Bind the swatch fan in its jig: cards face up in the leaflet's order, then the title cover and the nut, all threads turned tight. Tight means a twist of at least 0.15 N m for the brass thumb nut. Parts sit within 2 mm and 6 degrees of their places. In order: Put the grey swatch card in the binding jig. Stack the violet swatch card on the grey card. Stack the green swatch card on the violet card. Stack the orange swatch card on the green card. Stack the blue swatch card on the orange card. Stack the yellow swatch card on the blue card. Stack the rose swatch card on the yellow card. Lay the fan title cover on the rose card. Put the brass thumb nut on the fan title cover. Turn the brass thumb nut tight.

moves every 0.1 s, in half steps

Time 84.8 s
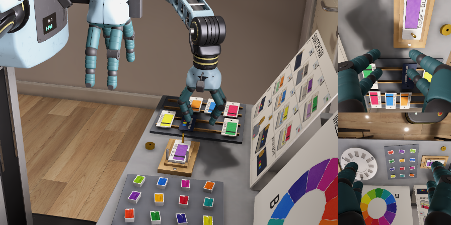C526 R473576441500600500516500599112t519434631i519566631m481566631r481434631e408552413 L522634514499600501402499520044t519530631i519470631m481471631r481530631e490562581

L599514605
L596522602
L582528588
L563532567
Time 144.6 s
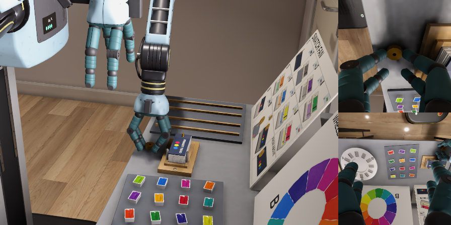C526 R472576441500600500516500599112t519434631i519566631m481566631r481434631e408552413 L488651502495597478598500479022t519519631i519481631m481483631r481519631e489554578

Lt500495498i500509497m500508497r500492497
Lt500489496i500518493m500517493r500483494
Lt500485494i500524490m500521490r500478490
Li500522490r500484492
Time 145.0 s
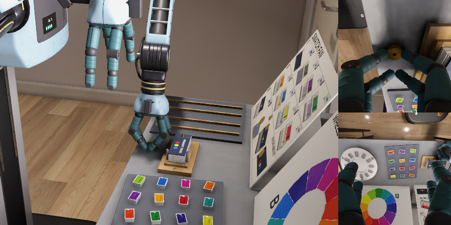C526 R472576441500600500516500599112t519434631i519566631m481566631r481434631e408552413 L488651502495597478598500479018t519517630i519483630m481495626r481507627e489554578

Lt500484494i500523490m500511495r500489495
Lt500485494
Li500522491m500510496r500490496
Lt500486495i500521491m500509496r500491496
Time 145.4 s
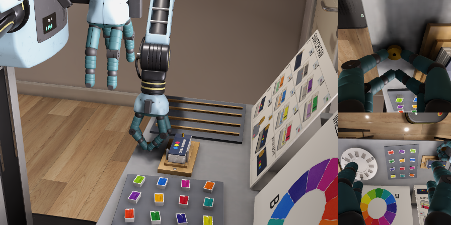C526 R472576441500600500516500599112t519434631i519566631m481566631r481434631e408552413 L488651502495597478598500479018t519516630i519483631m481495627r481507627e489554578

Lt500488496i500520492m500508496r500492496
Li500519493m500506497r500493497
L497494503t500490497i500517494m500504498r500496498
L497484503t500491497i500515494m500503498r500497498
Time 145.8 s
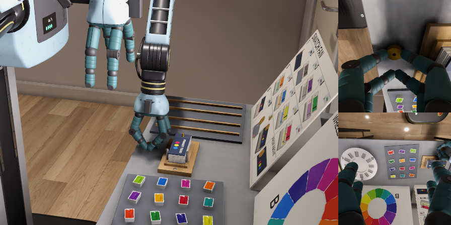C526 R472576441500600500516500599112t519434631i519566631m481566631r481434631e408552413 L488651502495597478598500479018t519516630i519482631m481495627r481507627e489554578

L499470501t500492498i500514495m500502499r500498499
L499456501t500493498i500513496m500501500r500499500
L501440501500488500500
L506426503500464500500t500493498i500512496m500500501r500499500
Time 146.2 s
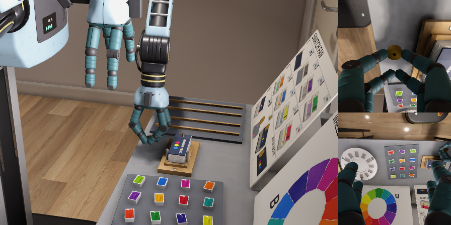C526 R472576441500600500516500599112t519434631i519566631m481566631r481434631e408552413 L488645502496597478598500481019t519517631i519482631m481494628r481508628e489550580

L518426504500434500500t500494498i500510496m500499500r500501500
L541438504500404500500t500495499i500509497m500498501r500502501
L564456503500384500500t500496499i500507498m500497501r500503501e471442478
L579472504500374500500m500497501r500503501e470456465
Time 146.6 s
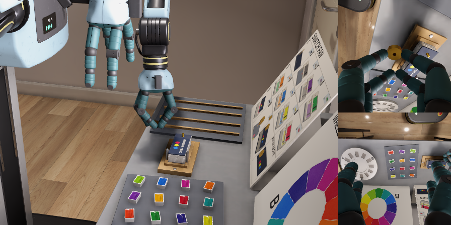C526 R472576441500600500516500599112t519434631i519566631m481566631r481434631e408552413 L493634503506597478597500526019t519517631i519482631m481492628r481510629e485540579

L586484506500370500500t500496499m500497501r500503501
L588494504500370500500i500506498
L579502504500378497500i500508498m500499500e488514455
L561510503500392497500m500501500r500499500e499532463
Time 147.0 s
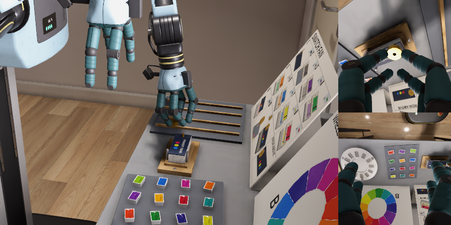C526 R472576441500600500516500599112t519434631i519566631m481566631r481434631e408552413 L508633503518598488556500583020t519518631i519482631m481490629r481512629e481537572

L540514502500410497500t500495498i500508497e504538470
L520518503500424497500e497528469
L509514503500444497500e488512466
Le487502473
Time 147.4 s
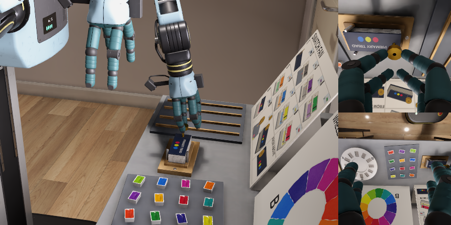C526 R473576441500600500516500599112t519434631i519566631m481566631r481434631e408552413 L513636504522597497513500599019t519517631i519482631m481491629r481511629e481542568

L499502501499486499500t500495499i500510497m500501499r500499499
Lt500494499m500502499r500498499
Lt500494498i500511496
hold
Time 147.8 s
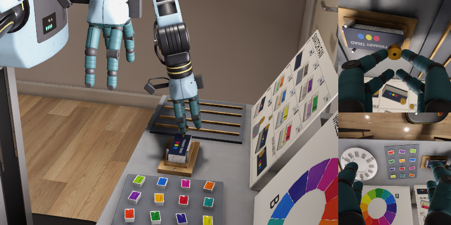C526 R472576441500600500516500599112t519434631i519566631m481566631r481434631e408552413 L513636504523597498506500600019t519517631i519482631m481492628r481510628e480541566

Lt500495498i500508497m500499500r500501500
L499504501t500496499i500507498m500498501r500502501
L500510503501500501500t500495498i500508497m500499500r500501500
L500514503t500493498i500511496m500502499r500498499
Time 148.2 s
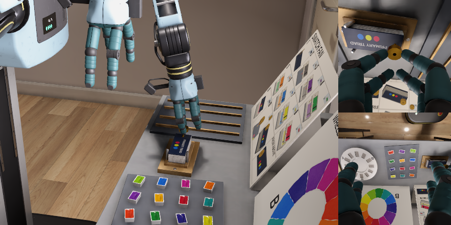C526 R472576441500600500516500599112t519434631i519566631m481566631r481434631e408552413 L514637504523597498507500600019t519518631i519482631m481491629r481511629e480542566

L499514504r500497499
L497512503t500492497i500513495m500504498r500496498
L497510503
Lm500502499r500498499
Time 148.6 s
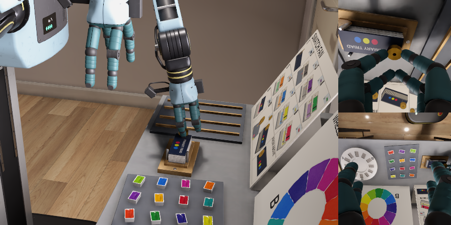C526 R472576441500600500516500599112t519434631i519566631m481566631r481434631e408552413 L513639504522597499506500600019t519517630i519482631m481494627r481508627e481543565

L499504501
Lt500491497i500514495m500503499r500497499
Li500515494m500504498r500496498
Lt500490497i500516494m500505498r500495498
hold
L497500500499520499500
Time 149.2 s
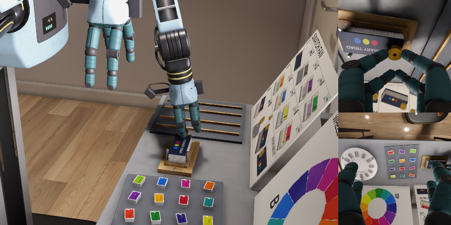C526 R472576441500600500516500599112t519434631i519566631m481566631r481434631e408552413 L513640504522598499507500600018t519517631i519483630m481495627r481507627e481544565

L496500496499556499500i500515495m500504499r500496499e527524535
L493500490499594499500
L493500487499624501500t500491497i501514495m500502499r500498499
L488500486499642501500t500492498i501512496m500501500r500499500
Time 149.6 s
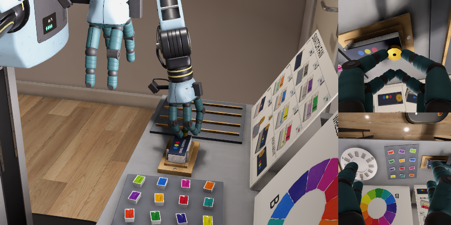C526 R473576441500600500516500599112t519434631i519566631m481566631r481434631e408552413 L513640502518598488555500584018t519517631i519483631m481494628r481508628e485547572

L484500488499650499500t500494498i501511496m500499500r500501500
L481500490499654499500i501509497
L480502495497654500500t500495499i501508498m500498501r500502501
L480502500497654500500i501508498
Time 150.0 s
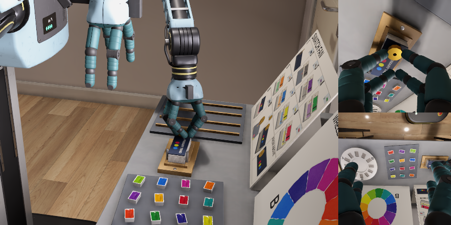C526 R472576441500600500516500599112t519434631i519566631m481566631r481434631e408552413 L510640500503598479599500515019t519518631i519483631m481493628r481509628e489554579

L479500505497654500500t499494498i501510497m500500499r500499500
L480500509497654500500m500500499r500500499
L480502512497654500500t500495498i501508497m500499500r500501500
L482502516499656501500t500495499i501508497m500498501
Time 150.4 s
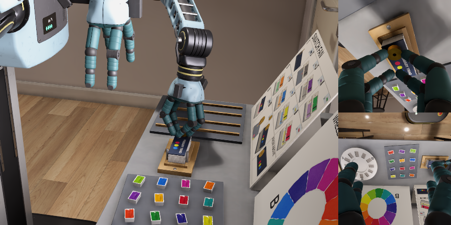C526 R472576441500600500516500599112t519434631i519566631m481566631r481434631e408552413 L506640501486598484576500435019t519517631i519482631m481492628r481510628e490563580

L485502519499656501500t500493498i501511496m500501500r500499500
L490500521499656501500t500491497i501515495m500505498r500495498
L493500521499654501500i501514495r500494498
L498500523499654501500i501514495r500496498
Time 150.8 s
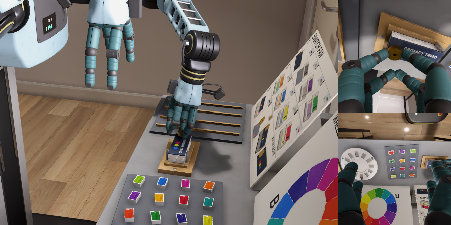C526 R472576441500600500516500599112t519434631i519566631m481566631r481434631e408552413 L505640504478598500500500400018t519517631i519483631m481494627r481507628e488568574

L502500524500654500500t500492497i501512495m500502499r500498499
L506500523500654500500t500493498i501511496m500501500r500499500
L510500518500654500500i501511496r500501500
L513500515500654500500i501511496r500499500
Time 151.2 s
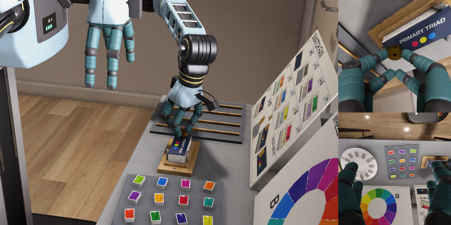C526 R472576441500600500516500599112t519434631i519566631m481566631r481434631e408552413 L506640507486598517424500435019t519517631i519483630m481494628r481508628e486568568

L516500512500654500500i501511496
L517500508500654500500i501511496e498486490
L518500504500652500500e501478499
L517500500501652499500t500493498i501510497m500500499r500500499e506480508
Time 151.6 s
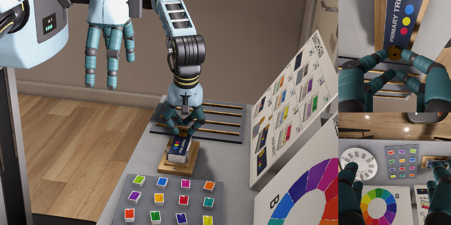C526 R472576441500600500516500599112t519434631i519566631m481566631r481434631e408552413 L510640508503598522401500515019t519517631i519483631m481494628r481508628e485566567

L517500497501652499500t500494498i501509497m500499500r500501500e509482520
L514502491500654500500i501509497e512486525
L514500488500654500500t499493498i501511496m500501500r500499500
L508500489500628500500t499491497i501514495m500504498r500496498
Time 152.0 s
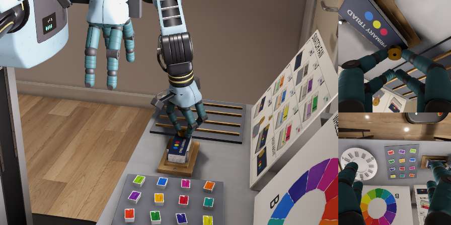C526 R472576441500600500516500599112t519434631i519566631m481566631r481434631e408552413 L513640506519597512446500584019t519517631i519483631m481493628r481509628e487563571

L504500493500582500500t500490497i501515494m500505498r500495498
Li501515494
Lt500491498i501514495m500503499r500497499
hold
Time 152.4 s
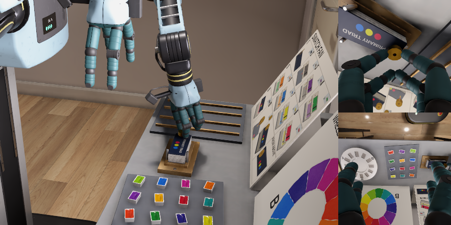C526 R472576441500600500516500599112t519434631i519566631m481566631r481434631e408552413 L513640505521597507470500595018t519517631i519483631m481494627r481508628e488562573

Lt500492498i501512496m500501500r500499500
Lt500495498i501509497
Lt500498499i500503499m500501500r500499500
Lt500501500i500499500m500499500r500501500
Lt500503500i500497500m500497500r500503500
Lt500505500i500495500m500495500r500505500
Lt500507500i500493500m500487502r500511502
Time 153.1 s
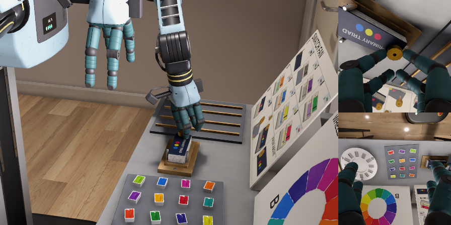C526 R472576441500600500516500599112t519434631i519566631m481566631r481434631e408552413 L513640505521597507470500595025t519520631i519480631m481492628r481510628e488562573

Lt500504500i500496500m500487502r500511502
Lm500489502r500510502
L499498504500492500500m500493501
L496496507500452500500m500496501r500504501
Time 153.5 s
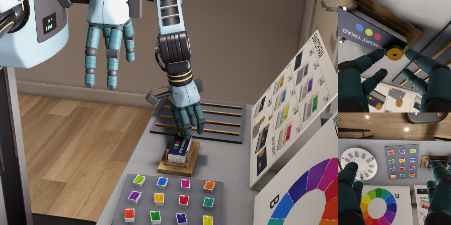C526 R472576441500600500516500599112t519434631i519566631m481566631r481434631e408552413 L513640505521597507469500595033t519524631i519476631m481479630r481521630e488562573

L492494511499406501500m500497501
L486494514499372501500
L485496516499356501500
L482498513499350501500
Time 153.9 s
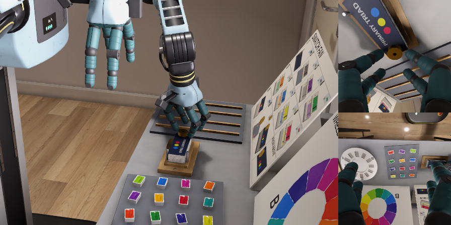C526 R472576441500600500516500599112t519434631i519566631m481566631r481434631e408552413 L512639507513598517421500561033t519524631i519476631m481476631r481523631e487564570

L480498509497348500500
L479500505497348500500
L479500502496348499500
L480500497496348499500
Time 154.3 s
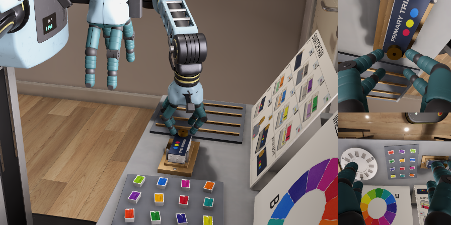C526 R472576441500600500516500599112t519434631i519566631m481566631r481434631e408552413 L508639508496598519402500480033t519524631i519476631m481476631r481523631e486566568

L480498495497348497500
L483498492497348497500e510498515
L486498486499348499500
L490500485499348499500
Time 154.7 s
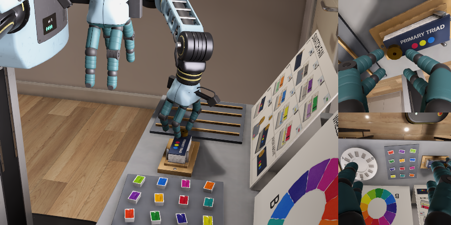C526 R472576441500600500516500599112t519434631i519566631m481566631r481434631e408552413 L505639506486599509450500413033t519524631i519476631m481476631r481523631e487566572

L494498483500348497500
L497498483500348497500
L503498483501348496500
L507500484501348496500
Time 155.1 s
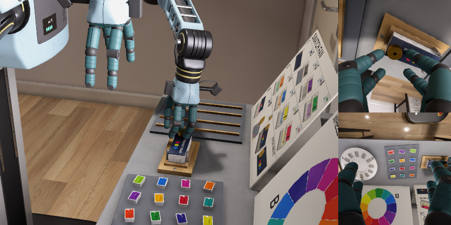C526 R472576441500600500516500599112t519434631i519566631m481566631r481434631e409552413 L505640503486599496533500406033t519524631i519476631m481476631r481523631e489565576

L510500484503348497500
L514500488503348497500
L517498491501348499500
L520498497503348500500e494470489
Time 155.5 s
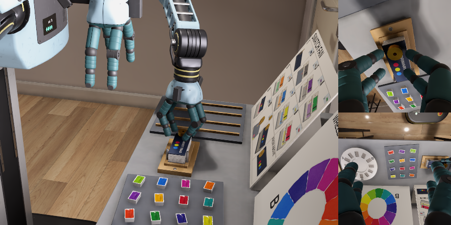C526 R472576441500600500516500599112t519434631i519566631m481566631r481434631e409552413 L508640500495599489593500462033t519524631i519476631m481476631r481523631e489561576

L518498501503348500500e491468480
L518500504504348501500
L517500508504348501500
L516500512504352501500
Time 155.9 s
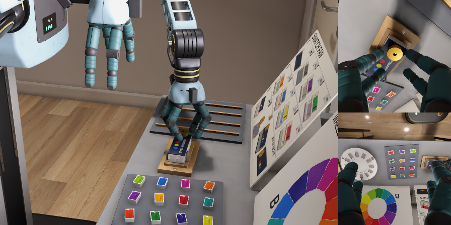C526 R472576441500600500516500599112t519434631i519566631m481566631r481434631e408552413 L511640500504599491589500545033t519524631i519476631m481476631r481523631e488556573

L513500515503360500500
L510502515501384501500
L507500513501412501500
L503500508501448501500
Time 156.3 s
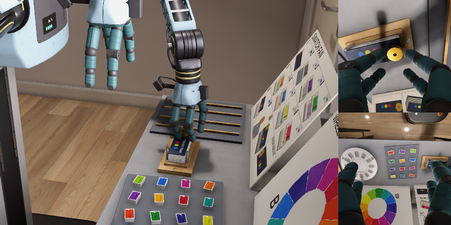C526 R472576441500600500516500599112t519434631i519566631m481566631r481434631e408552413 L513640502508600496540500592033t519524631i519476631m481476631r481523631e486553571

L500498506500474500500
hold
hold
hold
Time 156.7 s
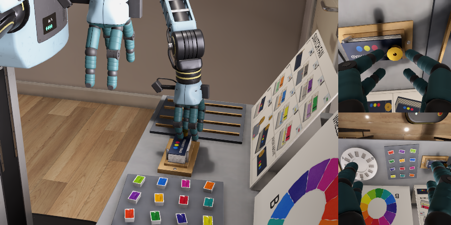C526 R472576441500600500516500599112t519434631i519566631m481566631r481434631e408552413 L513640503508600497529500596033t519524631i519476631m481476631r481523631e486553570

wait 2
Lt500495500i500504500m500505500r500496500
hold
Lt500495500i500504500r500496500
Lt500495500i500504500m500505500r500496500
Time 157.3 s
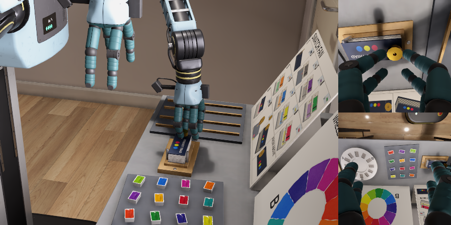C526 R472576441500600500516500599112t519434631i519566631m481566631r481434631e408552413 L513640503508600497530500596024t519520631i519479631m481481631r481520631e486553570

Li500504500r500496500
Lt500497499i500505499m500505499r500495499
Lt500489495i500517493m500516493r500484493
Lt500482492i500527487m500525487r500475488
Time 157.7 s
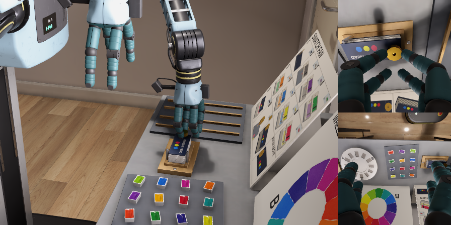C526 R472576441500600500516500599112t519434631i519566631m481566631r481434631e408552413 L513640503508600497530500596019t519517630i519482630m481491628r481510628e486553570

L499500501500504500500r500479489
L497500500500522500500t500483493i500526488m500514493r500486493
L496500496500546500500t500484494i500525489m500512494r500488494
L493500493500580500500t500485494i500524490m500511495r500489495
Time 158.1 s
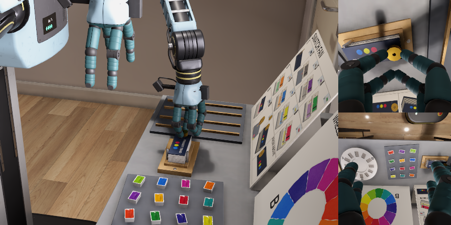C526 R472576441500600500516500599112t519434631i519566631m481566631r481434631e408552413 L513640502508600496544500590018t519516630i519482630m481495626r481506626e486554570

L487500490500608500500i500523490m500510495r500490495
L484500490500630500500t499487495i500521491m500509496r500491496
L480500492500640500500t499488496i500520492m500508497r500493497
L479500496500646500500t500489496i500519493m500507497r500494497
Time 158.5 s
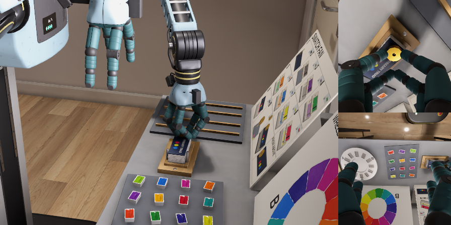C526 R472576441500600500516500599112t519434631i519566631m481566631r481434631e408552413 L511640500503600493592500540018t518516630i519482630m481494627r481506627e487557572

L477500498499648501500i500518493m500506497r500494497
L477500503497648500500t500490497i500517494m500505498r500495498
L478500509497648500500i500516494m500504498r500496498
L479500513497648500500t500491497i500515494m500503498
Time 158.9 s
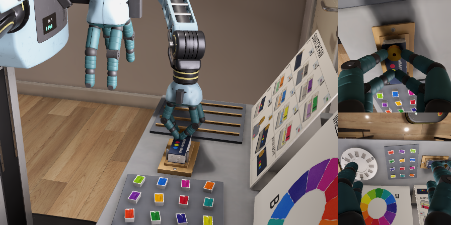C526 R472576441500600500516500599112t519434631i519566631m481566631r481434631e408552413 L507640500497600492591500459019t519517631i519482630m481494627r481507627e488561574

L480500514500650500500t500491497i500514495m500502499r500498499
L485500519500650500500t500492497i500513495
L488500521500648500500i500512496m500502499e499508499
L493500524499648501500r500498499
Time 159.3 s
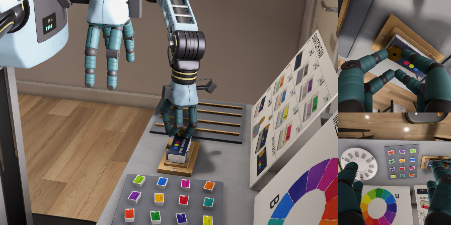C526 R472576441500600500516500599112t519434631i519566631m481566631r481434631e408552413 L505640503492600498531500405019t519517630i519482630m481494627r481507627e489563575

L496500524499648501500t500491497i500513495m500503499r500497499
L502500524499648501500t500490497i500515495m500505498r500496498
L506500523500648500500t500489497i500516494r500495498
L510500521499648499500
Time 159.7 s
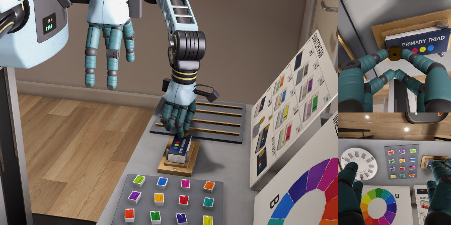C526 R472576441500600500516500599112t519434631i519566631m481566631r481434631e408552413 L505640506493600504451500413018t519517631i519483630m481494627r481507627e489564575

L513500518500648500500t500490497i500515495m500504498r500496498
L516500515500648500500i500513495m500503499r500497499
L519500512500650500500t499492497i500512496m500501499r500499499
L520500508500650500500t499493498i500510497m500499500r500500501
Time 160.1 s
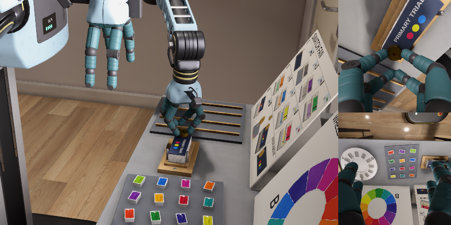C526 R472576441500600500516500599112t519434631i519566631m481566631r481434631e408552413 L508640509498600508403500478019t519517631i519482630m481494627r481507627e489565575

L520500503500648500500r500501500
L520500497500648500500
L518500493500648500500i500510497e499498496
L515500490500648500500t500494498
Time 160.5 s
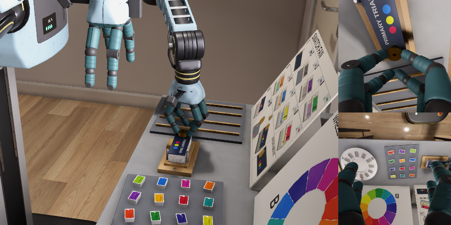C526 R472576441500600500516500599112t519434631i519566631m481566631r481434631e408552413 L512640508505600507418500557019t518517631i519482631m481493628r481508628e489565575

L513500487500642500500
L508500491500602500500t500492498i500512496m500502500r500498500
L504500496500558500500t500492497m500502499
L500500500i500513495r500497499
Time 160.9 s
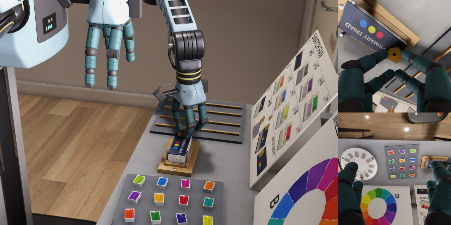C526 R472576441500600500516500599112t519434631i519566631m481566631r481434631e408552413 L513640506507600504459500591019t519517631i519482631m481493628r481508628e489565575

Lt500493498i500512496m500501500r500499500
Lt500494498i500510496m500499500r500501500
hold
Lt500497499i500505498r500500499
Lt500499500i500500501m500501500r500499500
Lt500502500i500498500m500498500r500501500
Lt500504500i500496500m500496500r500504500
Lt500507500i500494500m500489502r500511502
